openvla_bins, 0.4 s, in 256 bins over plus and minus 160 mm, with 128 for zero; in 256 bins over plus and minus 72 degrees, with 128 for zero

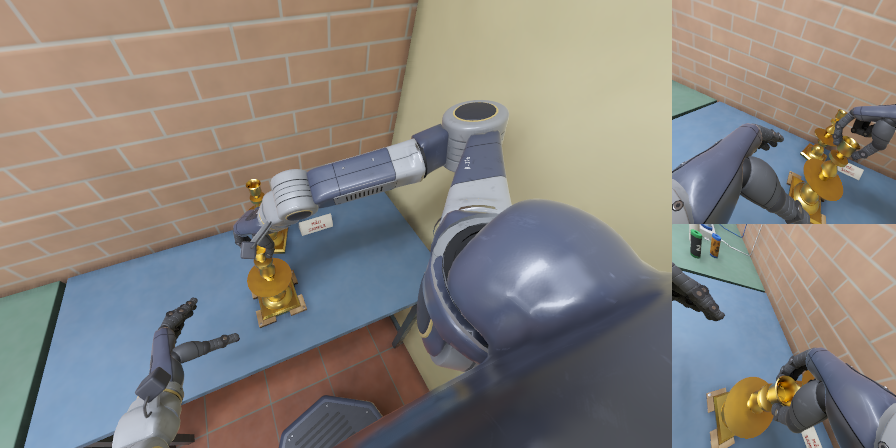R -175 63 606, 1 64 77, -91 -32 28, 27, tips 13 26 124, 24 69 125, 7 68 124, -9 41 58, -21 40 53. L -244 190 517, 43 -20 88, 84 46 -30, 96, tips 15 12 123, 21 -106 124, 4 -106 125, -13 -107 122, -28 -104 102. Base. Camera 760, 0 -64 -77

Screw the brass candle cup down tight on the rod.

128 127 128 129 176 188 33 128 128 128 128 128 128 128 128 128 128 129 127 128 128 127 128 128 128 128 128 128 255 128 128 128 128 128 128 128 128 128 128 128 128 128 128 128 128 128 128
